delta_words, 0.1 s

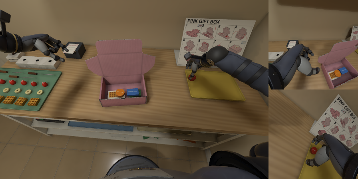R 322 495 484, -1 100 -1, 12 1 99, 69, tips 15 5 125, 24 88 126, 6 89 125, -10 40 66, -22 40 59. L -301 318 417, 65 76 5, 8 -1 -100, 33, tips 15 -14 125, 15 -79 125, 6 -44 75, -10 -40 66, -22 -39 59. Base. Head -8 54. Camera 602, 0 81 59, 100 0 0

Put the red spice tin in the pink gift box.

R right 40 down 8 away 25 cw 2 tipright 1 open 1t500500500i500500500m500500500r500500500l500500499 L right 0 close 1t500500500i500500500m500500500r500500500l500500500 B500500500
